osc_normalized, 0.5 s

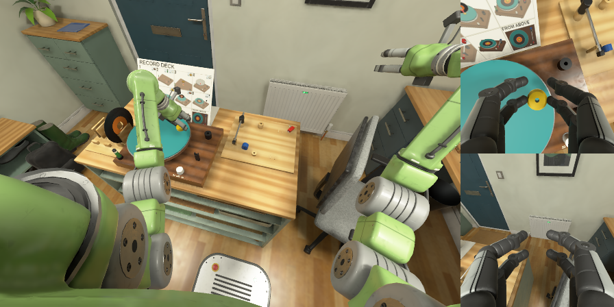R 727 -304 451, 87 20 -45, 22 -97 0, 30, tips 18 -23 147, 18 23 147, -18 23 147, -18 -23 147. L 588 365 171, 35 -12 -93, -31 -95 1, 30, tips 18 23 146, 18 -23 146, -18 -24 147, -18 24 147. Base. Head 15 54. Camera 105 18 709, 57 15 -81, 26 -97 0

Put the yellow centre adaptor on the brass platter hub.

[0.000, 0.006, 0.001, 0.000, 0.000, 0.000, 0.53, 0.000, 0.000, 0.000, 0.000, 0.000, 0.000, 0.000, 0.000, 0.000, 0.000, 0.000, 0.000, -0.136, 0.613, -0.035, 0.008, 0.006, 0.068, 0.52, 0.000, 0.000, 0.000, 0.000, 0.000, 0.000, 0.000, 0.006, 0.000, 0.000, -0.007, -0.006, 0.000, 0.000, 0.000, 0.000, 0.000]
